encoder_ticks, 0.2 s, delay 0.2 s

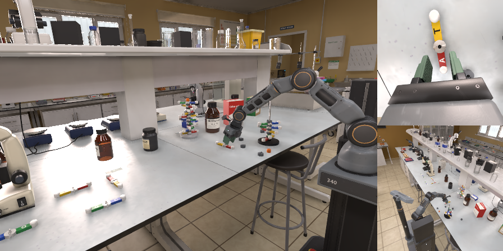R joints 72 41 87 -15 29 28, 222 -574 947, 1 -42 -91, -100 -2 0, 40. Torso joints 521. Base. Camera 1141 218 1369, -60 -76 -26, -78 63 -5
2867,2519,3033,1883,2379,2367,40,521,0,0,2048

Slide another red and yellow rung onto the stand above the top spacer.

2868,2545,3040,1866,2343,2387,40,521,0,0,2048
